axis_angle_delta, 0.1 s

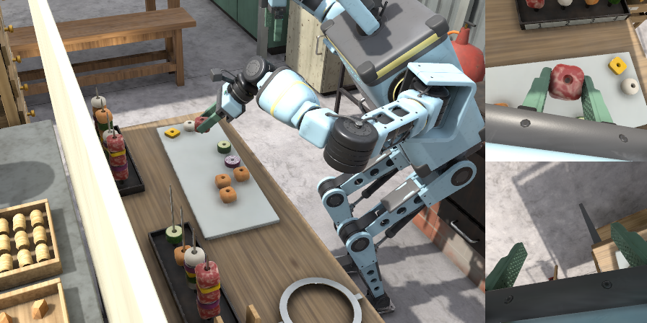R 363 -231 236, 0 0 -100, 0 100 0, 110. L 636 131 140, 69 -14 -71, -19 -98 1, 38. Base. Camera 771 1260 848, -17 -79 -59, -98 20 2

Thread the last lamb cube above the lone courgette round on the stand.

right position: 0.0 0.0 0.0
left position: 1.2 5.3 1.5; rotation: 0.00 0.00 1.00 5.5; gripper: 3.7
base: 0.0 0.0 0.0
